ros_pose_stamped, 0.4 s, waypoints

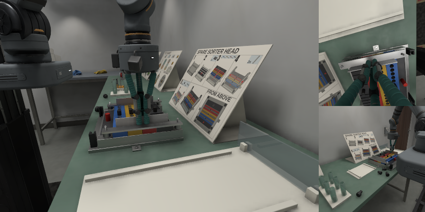R 425 -284 71, 0 0 -100, -87 -50 0, 8. Base. Camera 373 -729 248, 21 93 -30, 97 -23 -2
pose: {position: {x: 0.4251, y: -0.2844, z: 0.0712}, orientation: {x: 0.866, y: -0.499, z: 0.002, w: 0.002}}
gripper: {position: 0.0081}
base: {forward: 0.0000, left: 0.0000, turn_left: 0.000}

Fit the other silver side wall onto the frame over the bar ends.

pose: {position: {x: 0.4251, y: -0.2844, z: 0.0702}, orientation: {x: 0.866, y: -0.499, z: 0.002, w: 0.002}}
gripper: {position: 0.0202}
